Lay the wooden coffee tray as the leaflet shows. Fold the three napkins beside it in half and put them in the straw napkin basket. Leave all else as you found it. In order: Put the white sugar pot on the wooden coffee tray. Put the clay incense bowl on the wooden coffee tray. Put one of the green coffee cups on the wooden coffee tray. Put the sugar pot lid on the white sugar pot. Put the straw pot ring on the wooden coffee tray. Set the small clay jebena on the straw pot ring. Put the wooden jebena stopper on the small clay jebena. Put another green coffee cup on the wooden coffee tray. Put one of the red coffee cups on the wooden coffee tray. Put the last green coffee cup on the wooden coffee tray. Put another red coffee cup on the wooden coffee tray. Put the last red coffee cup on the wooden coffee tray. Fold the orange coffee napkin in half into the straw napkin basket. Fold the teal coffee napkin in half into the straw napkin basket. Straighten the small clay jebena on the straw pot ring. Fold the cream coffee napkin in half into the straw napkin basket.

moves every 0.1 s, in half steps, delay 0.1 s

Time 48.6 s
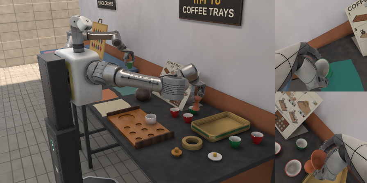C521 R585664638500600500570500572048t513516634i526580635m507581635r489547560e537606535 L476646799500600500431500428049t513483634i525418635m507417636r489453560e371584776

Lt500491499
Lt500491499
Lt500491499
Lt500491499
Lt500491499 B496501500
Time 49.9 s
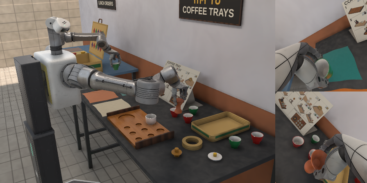C521 R554663628500600500570500572048t513516634i526580635m507581635r489547560e509606526 L446646789501600500431501428049t513483634i525418635m507417636r489453560e344584767

Lt500491499 B481506500
Lt500491499
Lt500491499
Lt500491499
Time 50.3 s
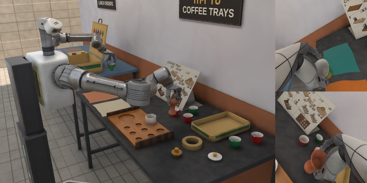C521 R548663626500600500570500572048t513516634i526580635m507581635r489547560e500606524 L440646787501600500431501428049t513483634i525418635m507417636r489453560e335584764

Lt500491499
Lt500491499
Lt500491499
Lt500491499
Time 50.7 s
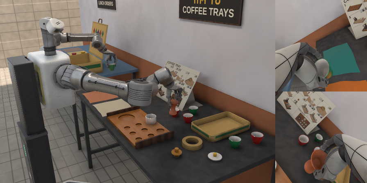C521 R548663626500600500570500572048t513516634i526580635m507581635r489547560e500606523 L440646787501600500431501428049t513483634i525418635m507417636r489453560e335584764

Lt500491499
Lt500491499
Lt500491499
R494496496 Lt500491499
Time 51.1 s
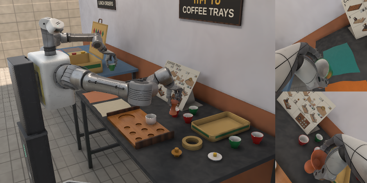C521 R548664626500600500570500572048t513516634i526580635m507581635r489547560e500606523 L440646787500600500431500428049t513483634i525418635m507417636r489453560e335584764

R486500490 Lt499491499
R478504484 Lt499491499
R464510474500502500500 Lt499491499
R454514465 Lt499491499
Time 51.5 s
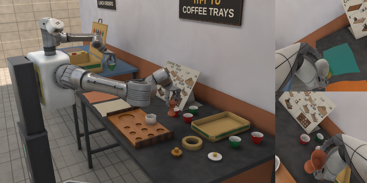C521 R545664624500600500570500571048t513516634i526580635m507581635r489547560e499605521 L440646787500600500431500428049t513483634i525418635m507417636r489453560e335584764

R444516460500502500500 Lt499491499
R439520457500502500500 Lt499491499
R442530458 Lt499491499
R449540462 Lt499491499
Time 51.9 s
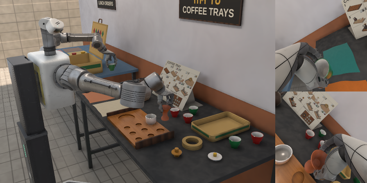C521 R534669615501600500571499570048t513516634i526580635m507581635r489547560e493604513 L440646787501600500431500428049t513483634i525418635m507417636r489453560e335584764

R467546477501502502500 Lt499491499
R484548491 Lt499491499
R495542497 Lt499491499
R497528499 Lt499491499
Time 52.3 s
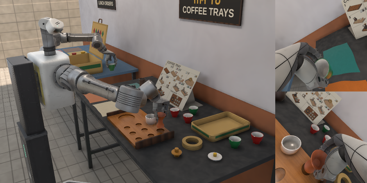C521 R528679611500600500572500569048t513516634i526580635m507581635r489547560e489607509 L440646787500600500431500428049t513483634i525418635m507417636r489453560e335584764

R497512499 Lt499491499
R499502498 Lt499491499m500506498
Lt499491499
Lt499491499
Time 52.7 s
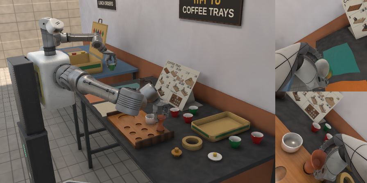C521 R528682611500600500572500569048t513516634i526580635m507581635r489547560e489610509 L440646787500600500431501428049t513483634i525418635m507418635r489453560e335584764

Lt499491499i500504500m500505499
R497500499499500496500 Lt499491499
R496502499 Lt499491499
R496506499501500496500 Lt499490499
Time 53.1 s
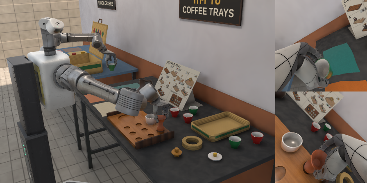C521 R528682611501600500572499569048t513516634i526580635m507581635r489547560e489610509 L440646787500600500431500428049t513483634i526418635m507418635r489453560e335584764

R497508499 Lt499490499
R499508498500500500500 Lt499491499
R499506498 Lt499491499
R497506499 Lt499490499
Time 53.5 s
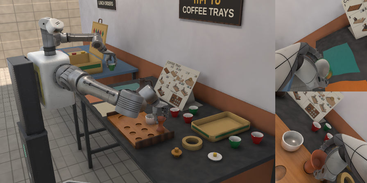C521 R528684611502600500572498570048t513516634i526580635m507581635r489547560e489612509 L440646787500600500431501428049t513483634i526418635m507417635r489453560e335584764

R497508499 Lt499490499
R497508499 Lt499490499
R497508499 Lt499491499
Lt499491499
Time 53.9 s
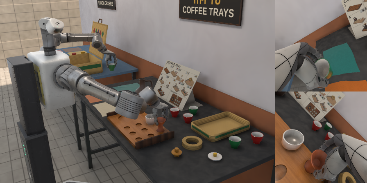C521 R528686611502600500572498570048t513517634i526580635m507581635r489547560e489614509 L440646787500600500431500428049t513483634i526418635m507417635r489453560e335584764

Lt499490499i499504500
Lt499490499
Lt500490499
Rt500506500i499496500m500498500 Lt499491499
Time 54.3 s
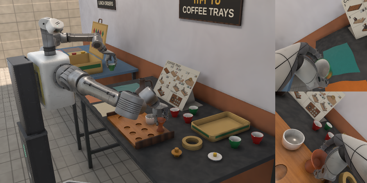C521 R528686611502600500572498570045t513518634i526579635m507580635r489547560e489614509 L440646787500600500431500428049t513483634i526418636m507417635r489453560e335584764

Rt500502500i500499500m500499500 Lt499491499
Rt500499500i500501500m500501500 Lt499490499
Lt499490499
Rt500499500i500501500m500501500 Lt499490499
Rt500499500i500501500m500502500 Lt499491499
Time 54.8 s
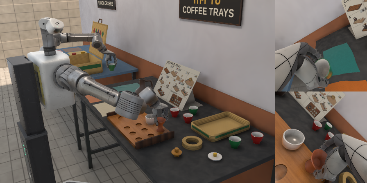C521 R528687611502600500572498570048t513516634i526580635m507581635r489547560e489614509 L440646787500600500431500428049t513483634i526418636m507417635r489453560e335584764

Rt499497500i500503500m500503500 Lt499491499
Rt499493500i500509500m500509500r500499503 Lt499490499
Rt499491500i500512500m500511500r500497506 Lt499490499
Rt498490500i500513500m500512500r500497507 Lt499490499m501505499
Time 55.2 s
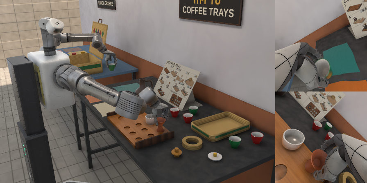C521 R528687611502600500572498570055t512513634i526584635m507585635r489547561e489614509 L440646787500600500431500428049t513483634i526418636m507417635r489453560e335584764

Rt498489500i499512500m500512500r500498507 Lt499490499
Ri499509500m500509500r500499505 Lt499491499
Rt499496500 Lt499491499
Rt500500499i500502500r500500502 Lt500490499i499504499
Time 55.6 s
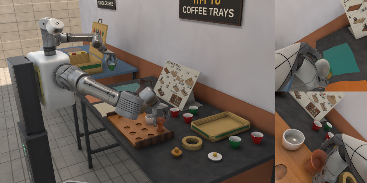C521 R528687611502600500572498570083t510500634i526600635m507600635r489543569e489614509 L440646787500600500431500428049t513483634i526418636m507417635r489453560e335584764

Rt500501500 Lt500490499
Lt500490499
Lt500491499
Lt500491499
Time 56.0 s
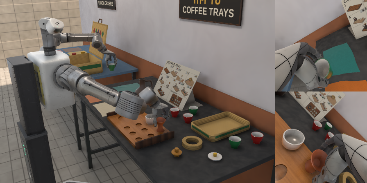C521 R528687611502600500572498570085t510500634i525602635m507601635r489543571e489614509 L440646787500600500431500428049t513483634i525418635m507417635r489453560e335584764

Lt500490499
Lt500490499
R499484498 Lt500490499
R499464498 Lt500491499
R497442499e504458499 Lt500491499
R499428498e504442499 Lt500490499
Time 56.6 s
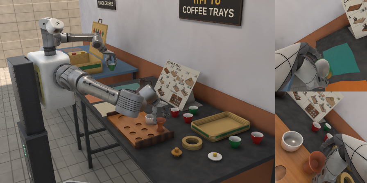C521 R528682611502600500572498570085t510500634i525602635m507602635r489543571e489612509 L440646787500600500431500428049t513483634i525418635m507417635r489453560e335584764

R511420488500502500500e497436492 Lt500490499
R525422473500506500500 Lt500490499
R544444454500510500500 Lt500490499
R557476439501514502500 Lt500490499
